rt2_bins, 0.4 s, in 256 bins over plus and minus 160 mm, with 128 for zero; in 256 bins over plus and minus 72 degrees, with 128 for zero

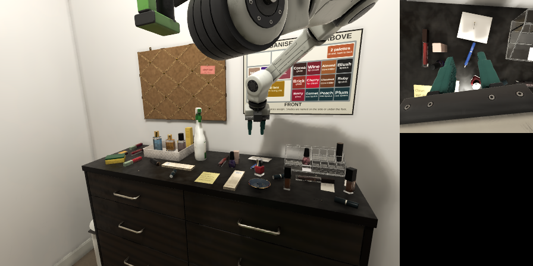R 892 69 170, 41 11 -91, 26 -97 1, 40. Base. Camera 16 -87 361, 88 43 -22, 43 -90 -5

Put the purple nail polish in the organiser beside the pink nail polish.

0 97 183 119 124 141 149 147 128 128 128
